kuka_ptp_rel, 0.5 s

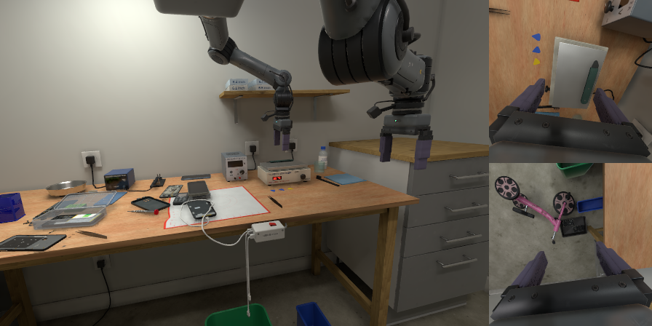R joints 25 -14 -26 64 -11 -93 41, 508 40 184, 0 0 -100, 0 100 0, 94. L joints 31 74 -58 90 -64 -21 98, 364 530 181, 1 11 -99, 2 99 11, 94. Torso joints 689. Base. Camera -37 -440 317, 22 95 -20, 97 -23 -4

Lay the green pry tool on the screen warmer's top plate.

END
